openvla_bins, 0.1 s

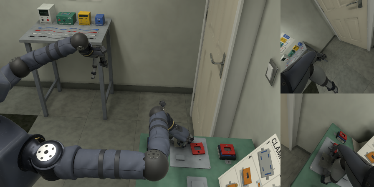R 180 234 1239, 0 78 63, 100 4 -5, 29, tips 16 16 108, 16 78 109, 6 43 67, -10 41 60, -21 40 55. L -198 -111 1304, -1 81 58, -40 53 -75, 96, tips 15 12 123, 21 -106 124, 4 -106 125, -13 -107 122, -28 -104 102. Base. Camera 916, 0 -81 -59

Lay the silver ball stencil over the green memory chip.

128 128 128 128 128 128 70 128 128 128 128 128 128 128 128 128 128 128 128 128 128 128 128 128 128 128 128 128 255 128 128 128 128 128 128 128 128 128 128 128 128 128 128 128 128 128 128
